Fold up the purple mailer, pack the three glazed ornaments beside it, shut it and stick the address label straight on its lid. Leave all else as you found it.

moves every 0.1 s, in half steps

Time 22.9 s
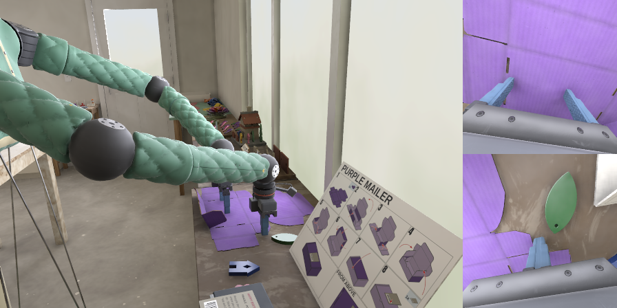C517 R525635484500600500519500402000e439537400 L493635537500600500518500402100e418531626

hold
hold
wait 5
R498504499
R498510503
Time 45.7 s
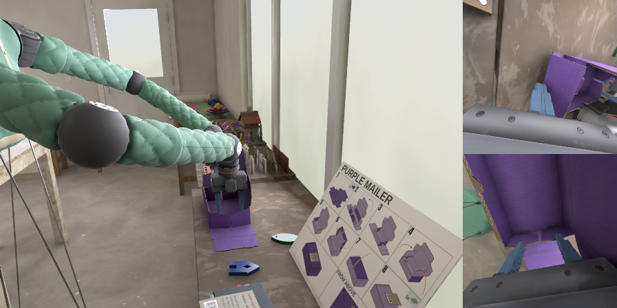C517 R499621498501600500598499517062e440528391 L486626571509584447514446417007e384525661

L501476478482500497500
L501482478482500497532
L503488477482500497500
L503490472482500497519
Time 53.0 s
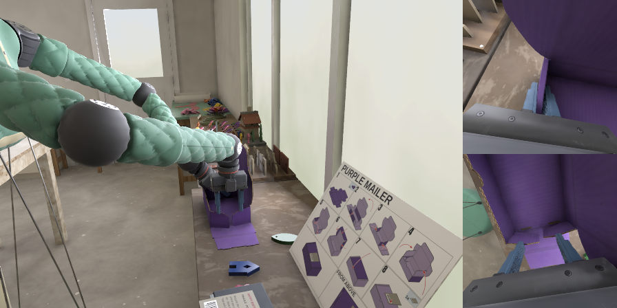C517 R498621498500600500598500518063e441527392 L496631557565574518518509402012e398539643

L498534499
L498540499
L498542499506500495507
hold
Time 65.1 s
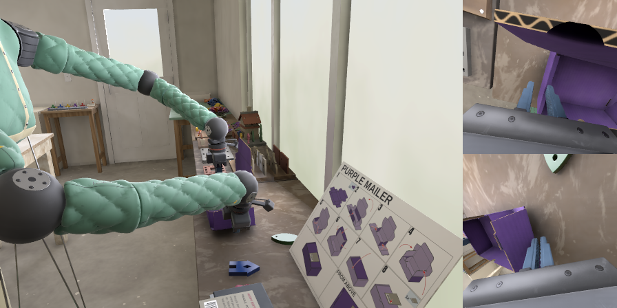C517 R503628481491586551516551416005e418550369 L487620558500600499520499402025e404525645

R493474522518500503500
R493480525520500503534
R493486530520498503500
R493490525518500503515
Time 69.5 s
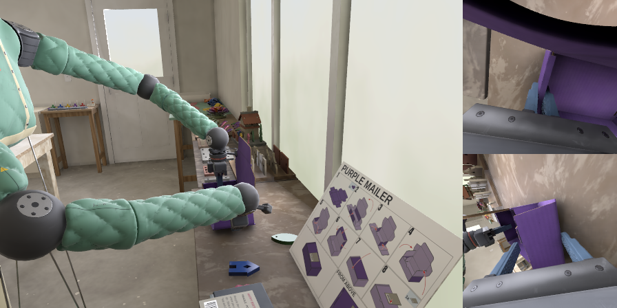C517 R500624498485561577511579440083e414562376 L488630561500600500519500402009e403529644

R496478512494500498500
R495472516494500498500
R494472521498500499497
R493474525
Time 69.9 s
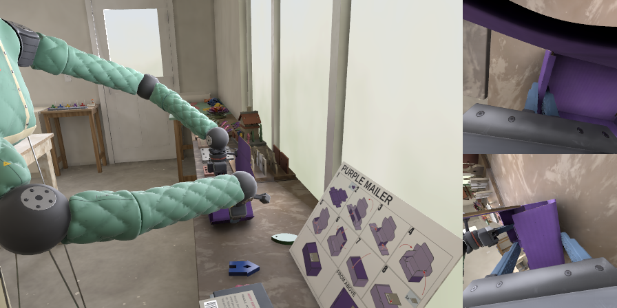C517 R499619502486564575512577437080e416559376 L488630561500600500519500402009e403529644

R492480527500500500495
R491484528
R493492530500500500490
R493500525494500498500
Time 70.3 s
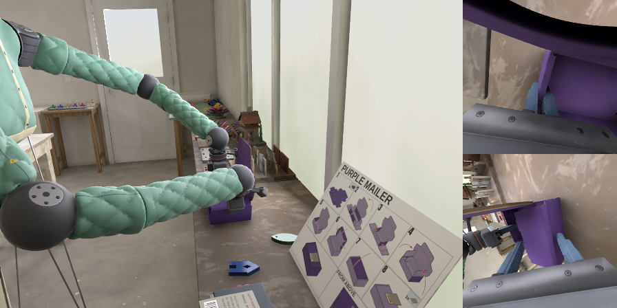C517 R498617508486566574512575435066e418559378 L488630561500600500519500402009e403529644

R495506519485500496488
R496510512478500496500e533472525
R498512503475500496500
R498506499482500497500
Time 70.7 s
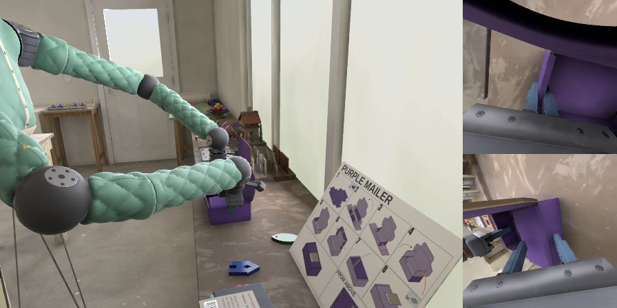C517 R498620510488577562515564424054e423553381 L488630561500600500519500402009e403529644

R498502499
R497500498498500499500
hold
hold
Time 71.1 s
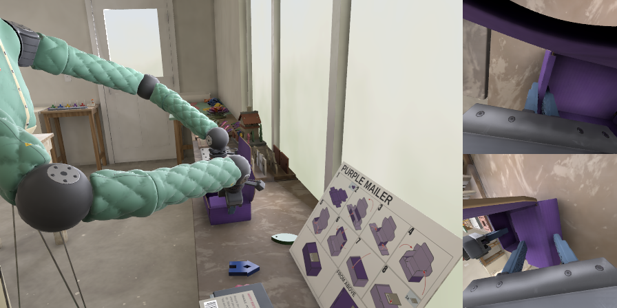C517 R498620510489578561515562423054e424552381 L488630561500600500519500402009e403529644

R504500498498512483496
R511502498494524465500e501482476
R512502497493528457500e499480474 Le511506486
R511500498490526457496
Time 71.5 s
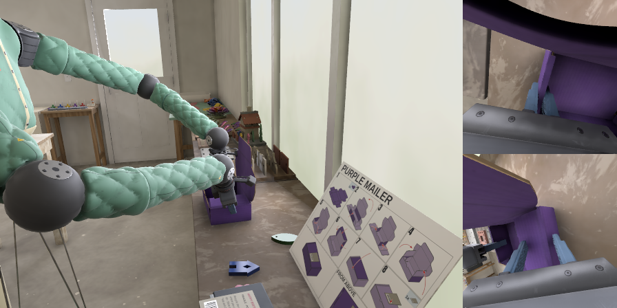C517 R500621509519581556516554417047e423548375 L488630561500600500519500402009e403529644

R508506499481520463500
R509510502471514465496
R509512504471512468500
R509514504476510469496
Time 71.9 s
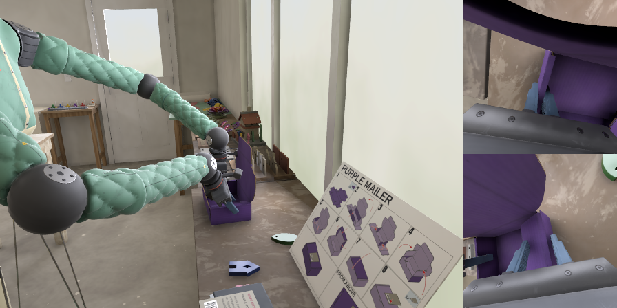C517 R503623510545581537518533407039e423551378 L488630561500600500519500402009e403529644

R510516500476508469500
R509516502473506469496
R507516500471504468500e508520546
R507516500469504471496e512514547
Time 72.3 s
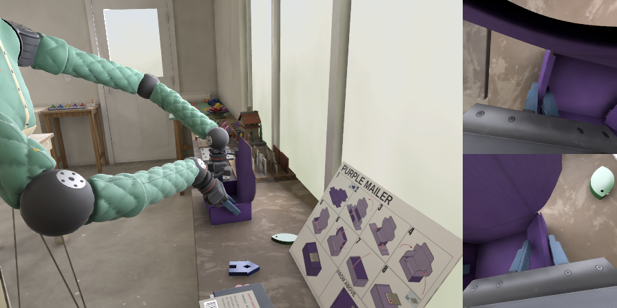C517 R505626510565574520520509402032e423556385 L488630561500600500519500402009e403529644

R507514498472502481500
R504510495474500491496
R503506490478500496500
R501502488484502498496
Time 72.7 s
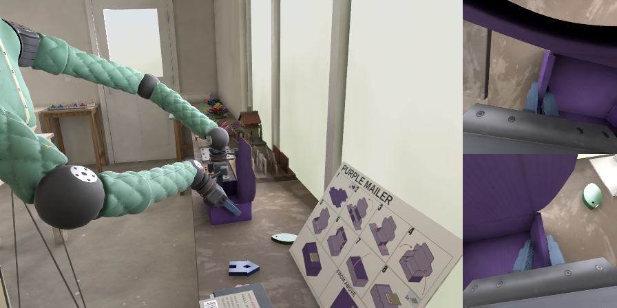C517 R506628510570571508520492402028e425556391 L488630561500600500519500402009e403529644

R502500484490502500500
R502502481494502501496
R502502484497502500500
hold
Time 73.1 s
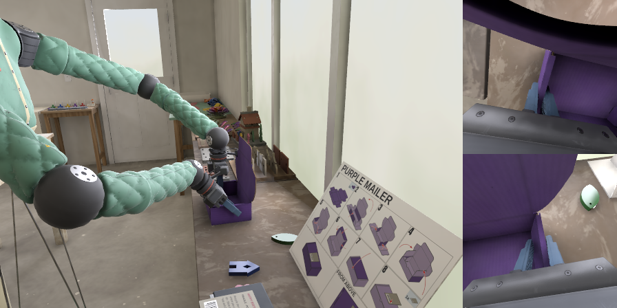C517 R506628509570571507520489403025e425556390 L488630561500600500519500402009e403529644

R502504487497502500496
R501508488
R501514488
R501520488494502501500e505502516
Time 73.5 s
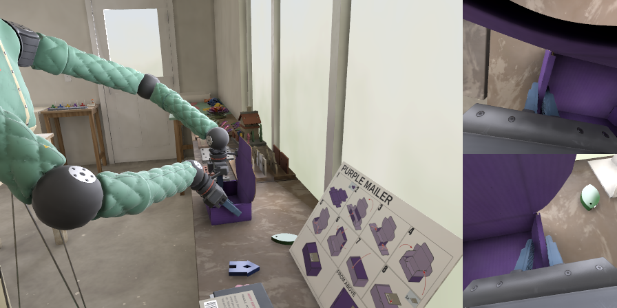C517 R506628509570571507520490403024e425556390 L488630561500600500519500402009e404529644

R501528488494502501496
R501532488
R502532487
hold
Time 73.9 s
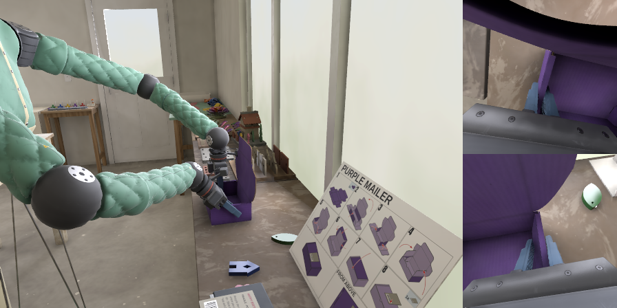C517 R506629509571570509521491403024e425556390 L488630561500600500519500402009e404529643

R502526484
hold
R501522486492504504490
R501512486
R501502488
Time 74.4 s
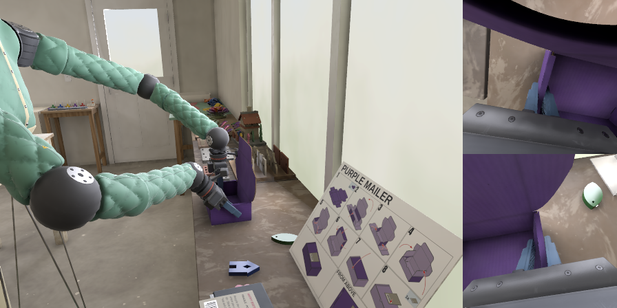C517 R506629509570571510521493402019e424556389 L488630561500600500519500402009e404529643

R501498488489504502490
R500494490489504502491
R499496492490504500493
R498500496493504500494
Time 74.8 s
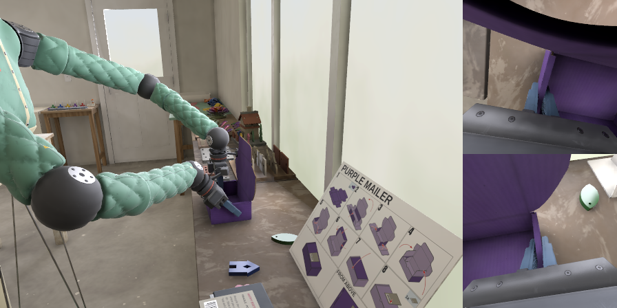C517 R506628508570571508521491403011e425556389 L488630561500600500519500402009e403529644

R499510494494504501494
R499518494494504501495
R501522496e508504526
R499524494490504500500
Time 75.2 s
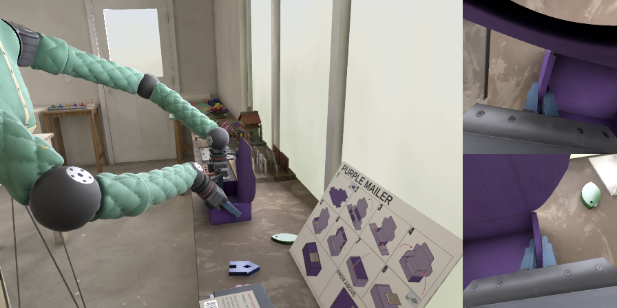C517 R506629508570571509521492402010e425556389 L488630561500600500519500402009e404529644

R501526496
hold
hold
hold
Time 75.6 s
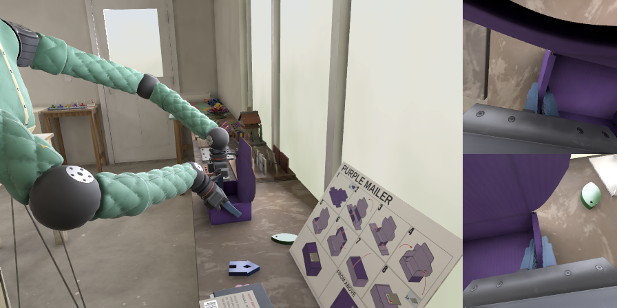C517 R506629508570571509521492403010e425556389 L488630561500600500519500402009e404529643

hold
hold
hold
R502532497490504500507
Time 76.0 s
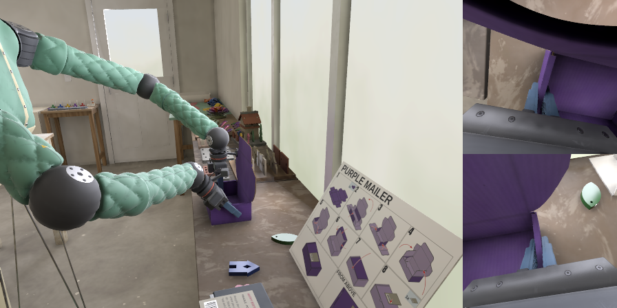C517 R506629508570571509521492403010e425556389 L488630561500600500519500402009e404529643

R504538498
R504544498
R502542497490504500507
R501544498
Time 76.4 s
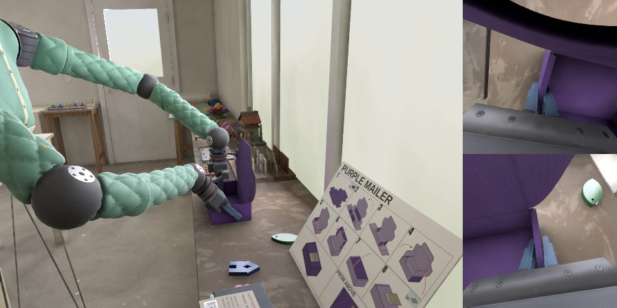C517 R506631507568573507521490403013e425556390 L488630561500600500519500402009e404529643

R504544498
R504544498
R506546499
hold
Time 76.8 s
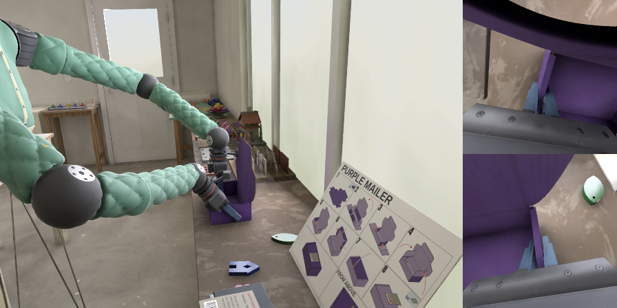C517 R506632507566575507521490403013e425556391 L488630561500600500519500402009e404529643

hold
hold
R508540496492502484510
R511538496490502480504
R511536496
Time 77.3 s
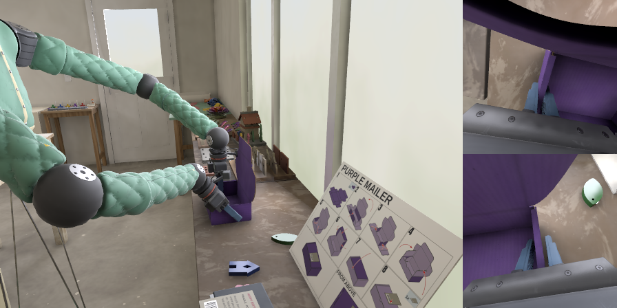C517 R506632507567574505522487403022e426556392 L488630561500600500519500402009e404530643

R510534497 L496508499500500500519
R507528498500504487505 L498506499
R504520501504506491509 L500504497
R506510499504506491500e494512511 L502492497500498500500
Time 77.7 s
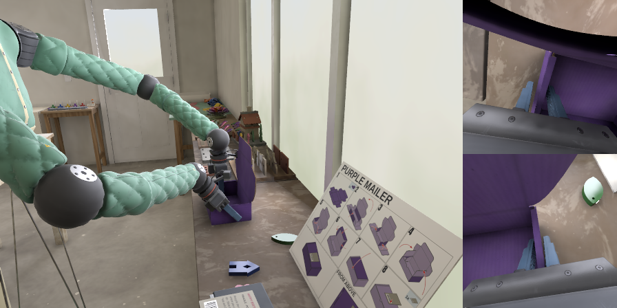C517 R506632507566575506522489403025e426556391 L488631561500600500519500402028e404530643

R506500499e497506510 L500486497
R506494499e497506510 L497488498
R504492498
L496492499
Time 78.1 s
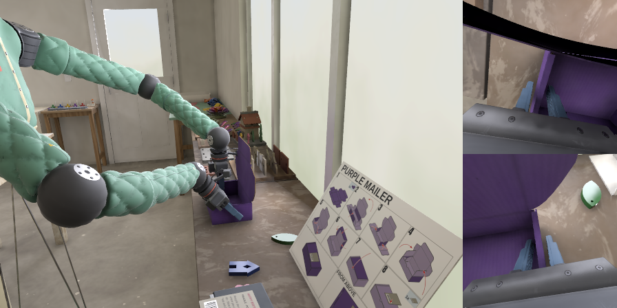C517 R507631508568573505520488403026e426555391 L489630561500600500520500402028e404529644

R498498496
hold
R497500498
hold
hold
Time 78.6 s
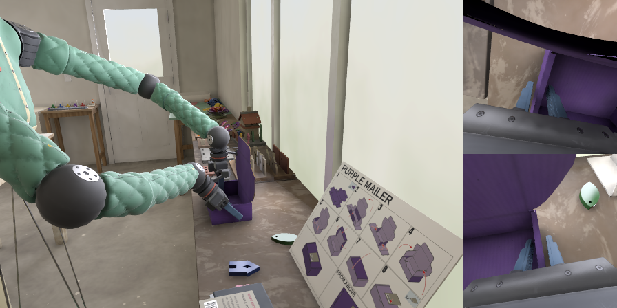C517 R507630507570572505519488403026e425556391 L489629561500600500520500402028e404529644

L497500498
hold
hold
L498498499
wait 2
R496482499504502511500 L498472499
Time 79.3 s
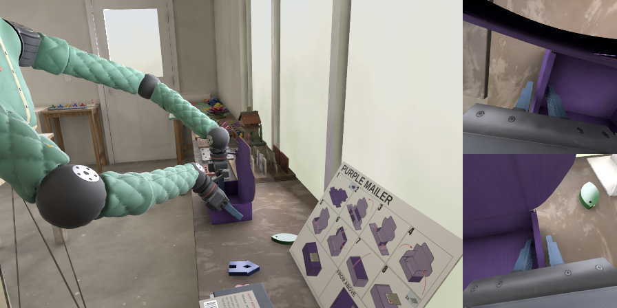C517 R507631507570572505519488403026e425556391 L488629561500600500520500402028e403529644

R490462500506502525500 L500444500
R487452498504502538500e526462502 L502416511e506466512
R482454497501504548500e532458511 L499404517501504498500e501458518
R481458495500502553500e531462521 L500412523496518495500e489464524
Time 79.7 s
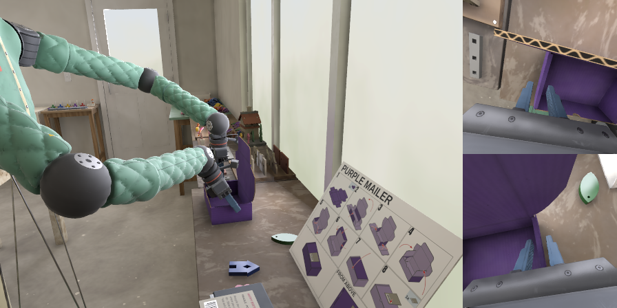C517 R504622507548588505519496402026e430549390 L489613563501600500519500402028e402521649

R482458491498502552500 L499432524493534490500e478474529
R486452469498500536500 L496446525489550484500e470478533
R491448446499502522514 L497450523486560482500e466478535
R499464416499508517500 L497450520486566479500e465480533
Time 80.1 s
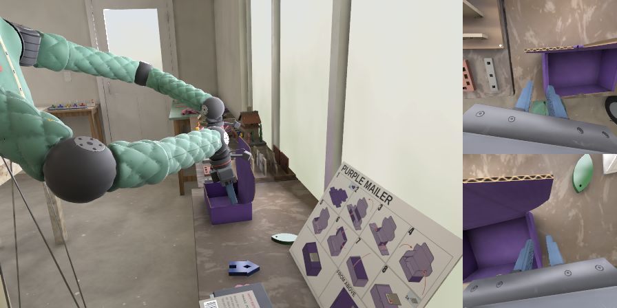C517 R502614503524597504519500402026e432541386 L489602568508599492489493401028e394514658

R506486399499514517518 L497450520486566479500e464484531
R510500392499518514500 L497452520487564480500e464488528
R512504391499518514513 L500454523486566479503e467490523
R512506396499518514500 L511460518485566481500e483492512
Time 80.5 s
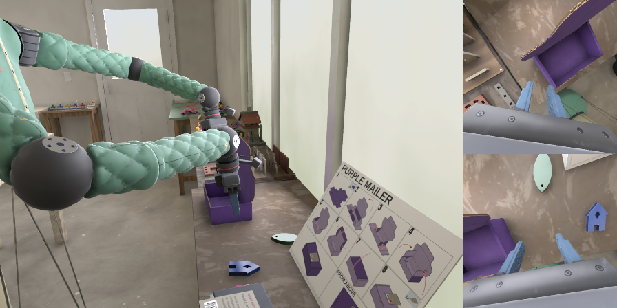C517 R503611481513599502508501400062e428538373 L489591573516596475442489419028e384509666

R511506393499518514510 L525468517486566479500
R511510393499516514500 L548476506486566479500
R510522394499514512500 L563486500487564480500
R505542404500508507500e479506474 L558492496489552484500
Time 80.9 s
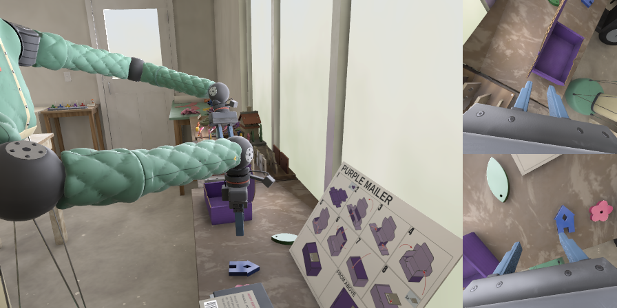C517 R506614459502600500495501400075e422537362 L497585576513590457409493458031e385511665

R500556417e480510480 L542494497492538487500
R496548436 L520494497496520492500
R496532459 L501496498
R497516475
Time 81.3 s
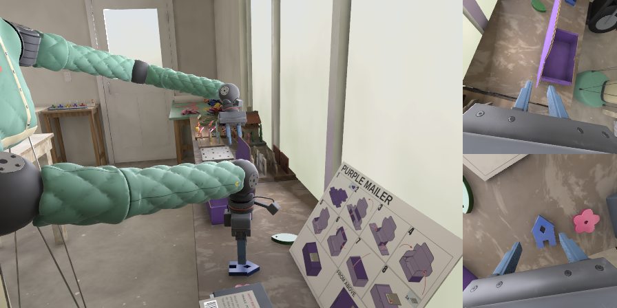C517 R507625443499600500493500400075e417539357 L505585576508586450402498481031e389513662

R497506490
hold
L500498497
hold
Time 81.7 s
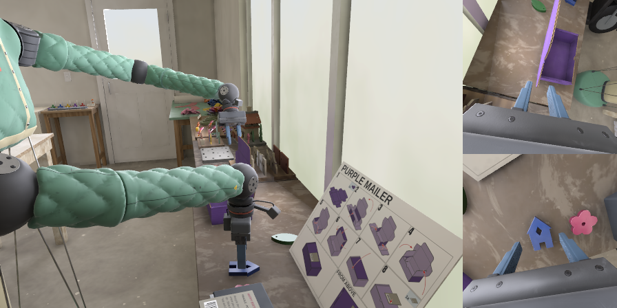C517 R507626440500600500493500400075e416539356 L505585576508587451402499481031e389513662

hold
hold
hold
R496496499 L496494499
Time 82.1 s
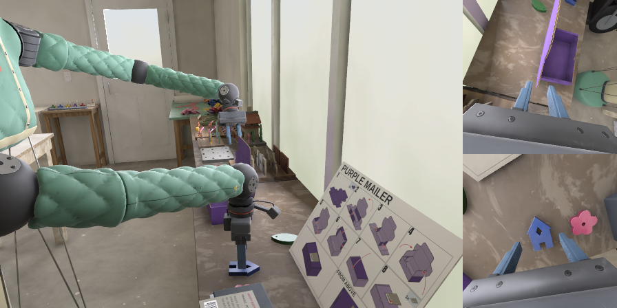C517 R507626440500600500493500400075e416539356 L505585576508587451402499481031e389513662

hold
L498494499
hold
hold
hold
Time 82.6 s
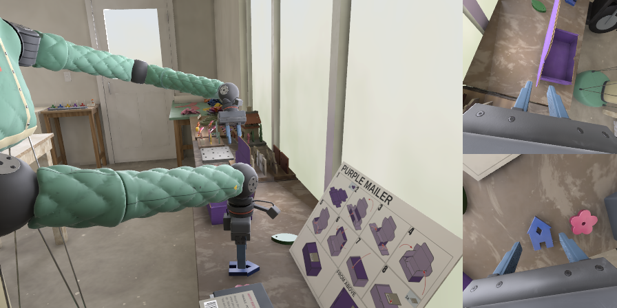C517 R507626441500600500493500400075e416539356 L505584576508587451402499481031e389513662

R497512498500502500497
R497526498
R498534496498500499496
R501530496
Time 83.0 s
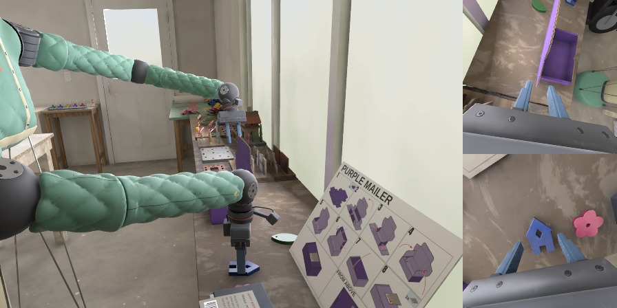C517 R507631440500600500493500400070e416542358 L504584576508587451402499481031e389513662

R500522497501500498500
R497510498
R497502498
hold
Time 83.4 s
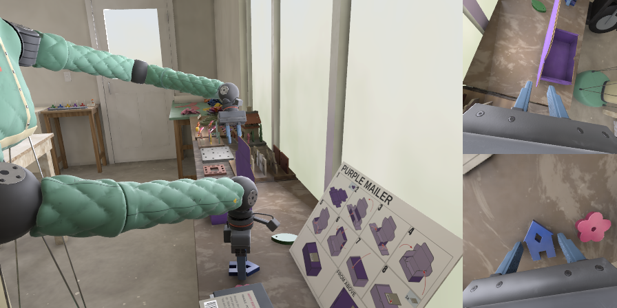C517 R507635440500600500493500400070e415543358 L505584576508587451402499481031e389513662

R498498499500500500466
hold
hold
hold
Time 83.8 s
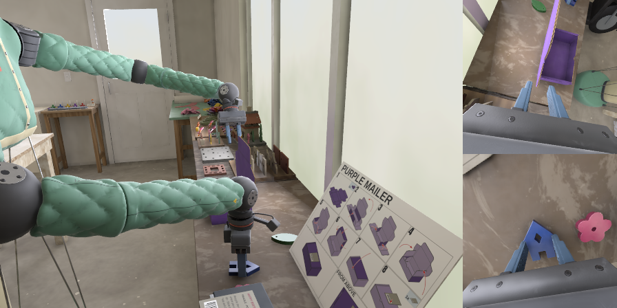C517 R507635440500600500493500400047e416543358 L505584576508587451402499481031e389513662

R497498498
hold
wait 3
R498474499
R498450506e515482507
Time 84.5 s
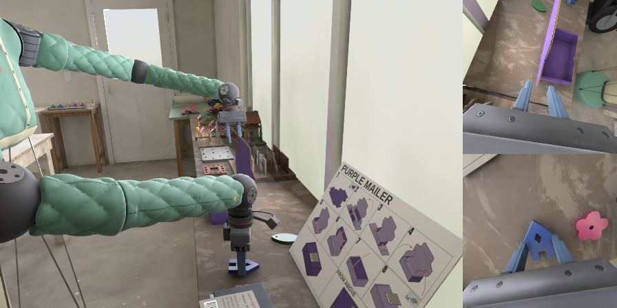C517 R506633440500600500493500400047e415543358 L505585576508587451402499481031e389513662

R494440538e525482519
R488442569
R485452589
R486462595
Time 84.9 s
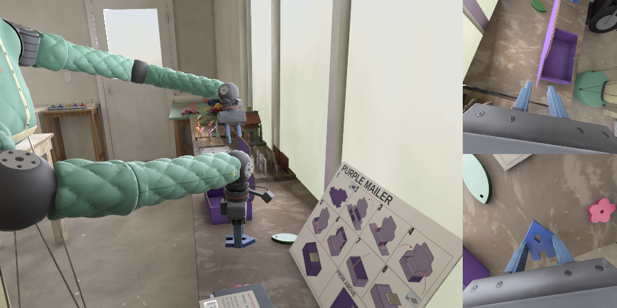C517 R504621456500600500493500400047e420540362 L504584576508587451402499481031e389513662

R485466599e539506567
R486466595e539502567
R484466593e537504571
R483470592e533508573
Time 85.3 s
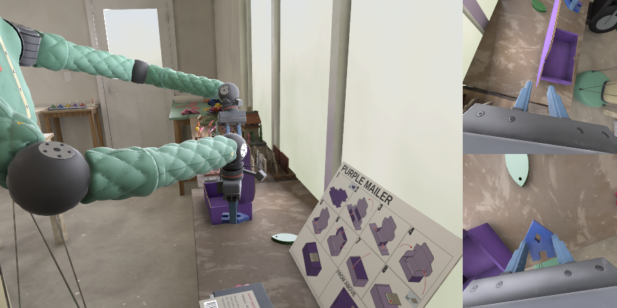C517 R501614477500600500493500400047e427540373 L505585576508587451402499481031e389513662

R483472598500494500500e535506579
R484480601500486500500e536506585
R485488599500480500500e532506587
R484494601501474498500e529506590
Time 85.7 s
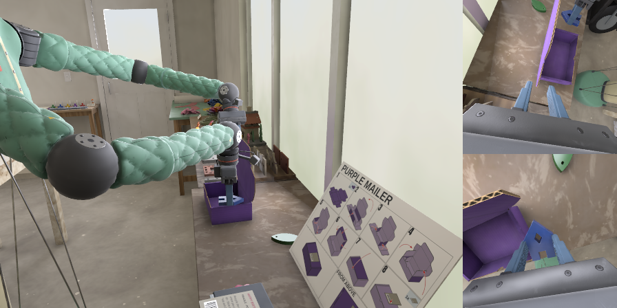C517 R498611500500600500505500400047e434541389 L505584576508587451402499481031e389513662

R484500601501474498500e527508593
R485506592500476500500e521510591
R488514569500484500500e513512578
R493520540e504514554
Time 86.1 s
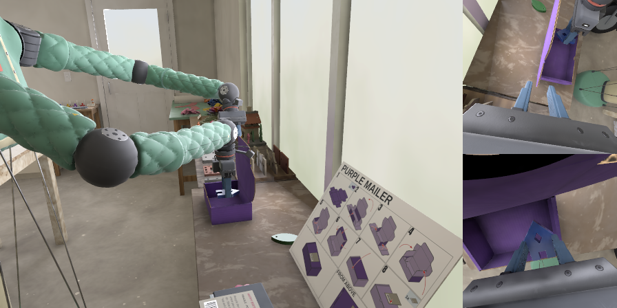C517 R496614517500600499519499402047e438542405 L505585576508587451402499481031e389513662

R494516518e501512536
R496506505
hold
hold
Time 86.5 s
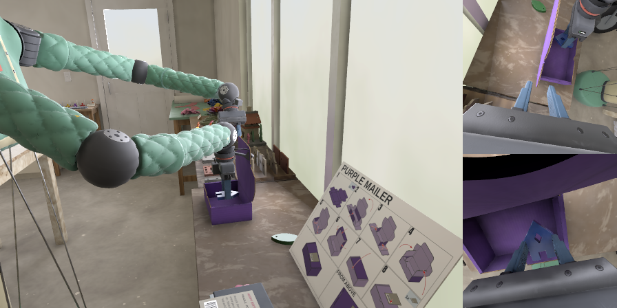C517 R496616520500600500519500402047e438543407 L504584576508587451402499481031e389513662

R497496500
hold
R498500499
R497526498
